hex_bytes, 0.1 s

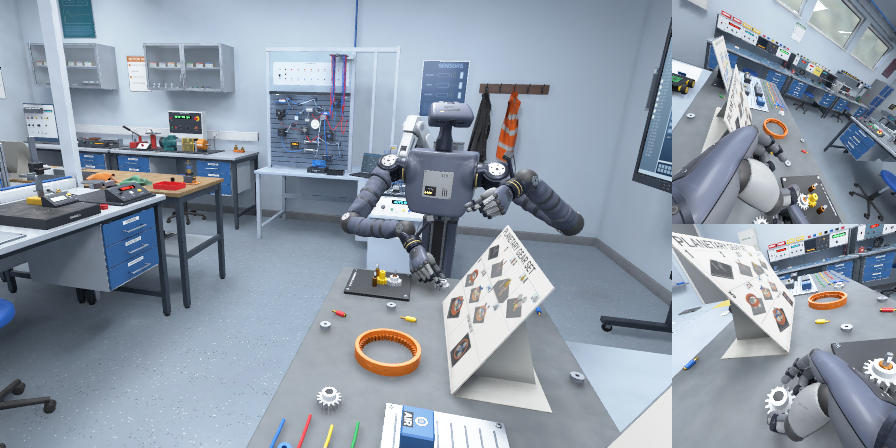R 365 534 1208, 68 67 -30, -39 -1 -92, 27, tips 15 18 124, 15 76 126, 6 44 74, -10 41 66, -21 39 59. L 423 281 1192, -87 47 16, 18 0 98, 21, tips 15 -22 124, 15 -72 125, 7 -44 74, -9 -40 66, -22 -39 59. Base. Camera 562, 1 28 96, 100 -3 0

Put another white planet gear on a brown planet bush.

800800800800800800C4A7FF8428008007C3800800800800800800800800800800800800800800800800C67800800800800800800800800800800800800800800800800800800
